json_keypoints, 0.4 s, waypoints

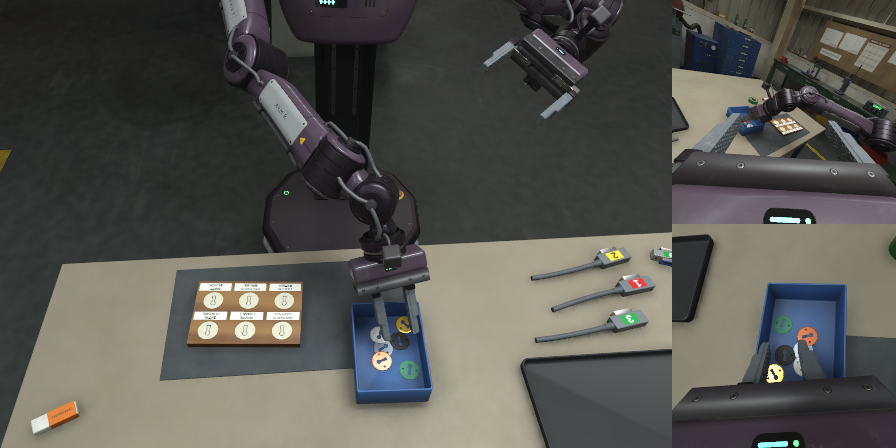R 751 85 810, 57 21 -80, 24 -97 -9, 35. L 456 266 1043, 70 -71 -7, -66 -68 32, 110. Camera 1166 -14 1529, -66 0 -75, -1 100 1
{"right": {"points": [682.7, 59.6, 905.9, 744.1, 111.6, 812.7, 757.4, 58.8, 808.1]}, "left": {"points": [371.8, 351.5, 1051.5, 413.0, 222.0, 1064.0, 498.6, 310.5, 1022.2]}}

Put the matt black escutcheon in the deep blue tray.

{"right": {"points": [668.5, 54.3, 979.0, 721.9, 119.8, 881.4, 745.0, 27.2, 878.6]}, "left": {"points": [371.6, 351.3, 1051.6, 412.8, 221.8, 1064.0, 498.4, 310.3, 1022.4]}}
